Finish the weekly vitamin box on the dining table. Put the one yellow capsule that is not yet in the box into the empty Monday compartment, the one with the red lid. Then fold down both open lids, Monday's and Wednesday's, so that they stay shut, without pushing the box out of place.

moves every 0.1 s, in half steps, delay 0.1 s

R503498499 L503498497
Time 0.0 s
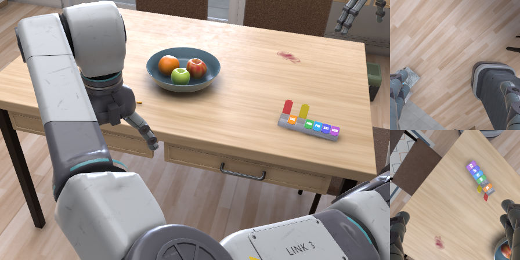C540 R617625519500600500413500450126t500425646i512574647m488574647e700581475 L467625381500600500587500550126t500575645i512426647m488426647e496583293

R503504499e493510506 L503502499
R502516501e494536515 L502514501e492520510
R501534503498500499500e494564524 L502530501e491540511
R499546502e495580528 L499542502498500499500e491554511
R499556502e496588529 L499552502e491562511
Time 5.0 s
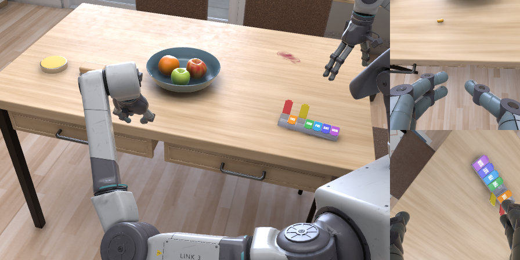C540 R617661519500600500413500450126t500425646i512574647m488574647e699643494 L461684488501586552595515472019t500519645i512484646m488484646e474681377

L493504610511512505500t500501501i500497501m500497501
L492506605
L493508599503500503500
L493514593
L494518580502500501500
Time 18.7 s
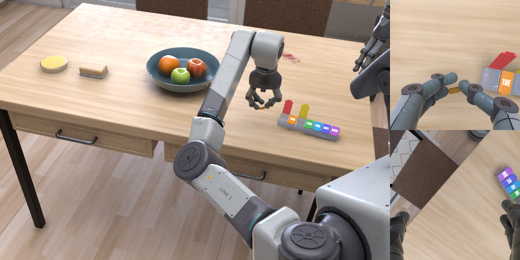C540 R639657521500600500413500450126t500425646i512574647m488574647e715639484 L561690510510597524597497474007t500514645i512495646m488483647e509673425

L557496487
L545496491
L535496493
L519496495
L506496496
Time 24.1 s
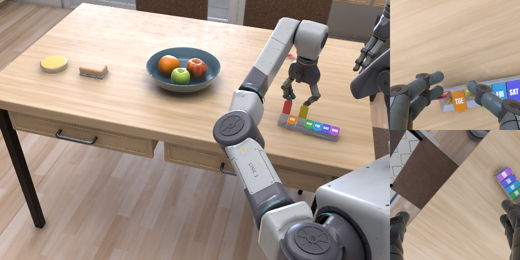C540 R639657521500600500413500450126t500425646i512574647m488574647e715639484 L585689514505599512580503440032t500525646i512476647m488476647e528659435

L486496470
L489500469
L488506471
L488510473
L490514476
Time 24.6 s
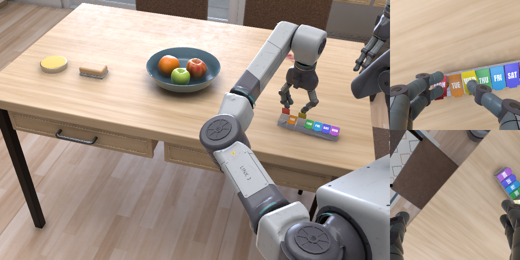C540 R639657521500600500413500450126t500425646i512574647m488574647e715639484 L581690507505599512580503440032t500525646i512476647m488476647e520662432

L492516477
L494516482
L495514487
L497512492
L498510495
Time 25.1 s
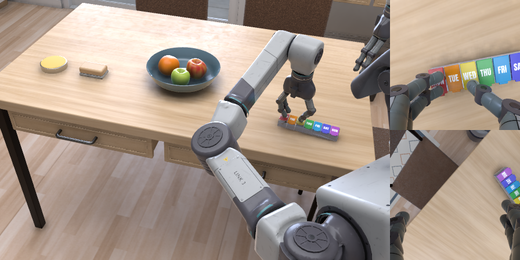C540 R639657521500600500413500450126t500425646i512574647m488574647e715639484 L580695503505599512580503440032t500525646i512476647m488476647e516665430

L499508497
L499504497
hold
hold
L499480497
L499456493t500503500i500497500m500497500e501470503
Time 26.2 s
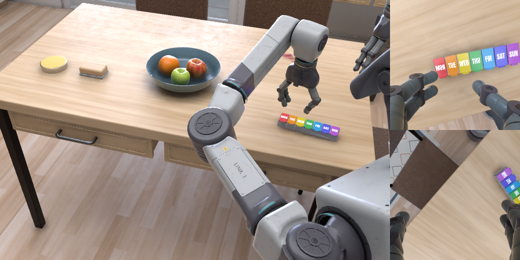C540 R639656521500600500413500450126t500425646i512574647m488574647e715639484 L579678498505599513580503440053t500536646i512465647m488466647e512648427

L495444472t500501500e491454485
L497464481e497470492
hold
hold
hold
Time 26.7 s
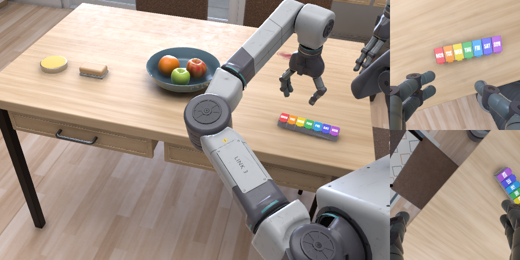C540 R639657521500600500413500450126t500425646i512574647m488574647e715639484 L578669493505599512580503440055t500537646i512464646m488465647e511642425

hold
hold
hold
hold
hold
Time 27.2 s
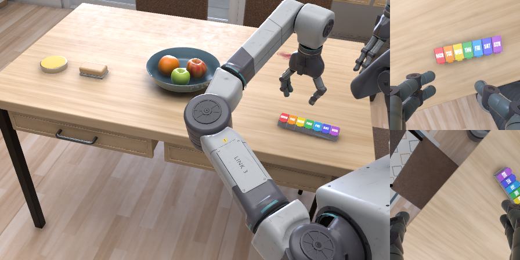C540 R639657521500600500413500450126t500425646i512574647m488574647e715639484 L578669493505599512580503440055t500537646i512464646m488465647e511642425

hold
hold
hold
hold
hold
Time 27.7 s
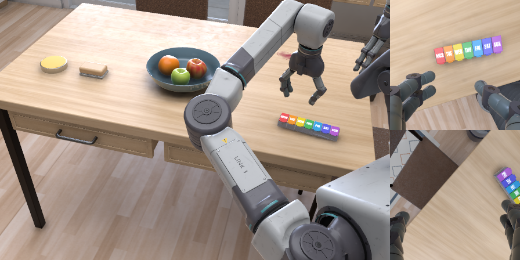C540 R639657521500600500413500450126t500425646i512574647m488574647e715639484 L578669493505599512580503440055t500537646i512464646m488465647e511642425

done
